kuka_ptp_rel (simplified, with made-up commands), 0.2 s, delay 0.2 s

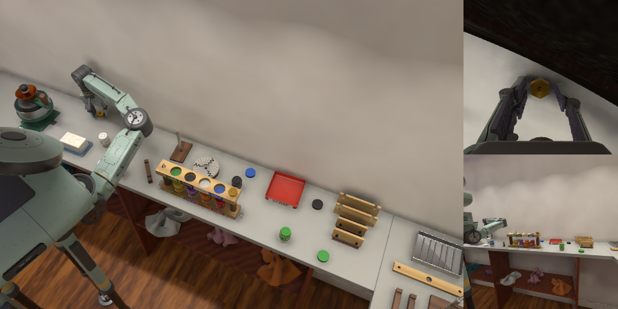R joints -7 101 -88 84 97 -90 52, 610 452 27, 7 5 -100, 64 -77 0, 48. Torso joints 615. Base. Camera 13 -867 1405, 46 39 -80, 64 -77 -1

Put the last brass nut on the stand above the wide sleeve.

GRIP(37.7)
